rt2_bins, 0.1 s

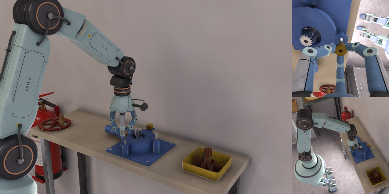R 405 -58 96, 0 0 -100, -91 41 0, 22, tips 0 -19 146, 18 10 146, -14 8 145. Base. Camera -453 -739 606, 78 53 -32, 56 -83 0

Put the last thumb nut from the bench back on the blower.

0 128 126 128 128 128 130 243 128 128 128 128 128 128 128 128 128 128 128 128
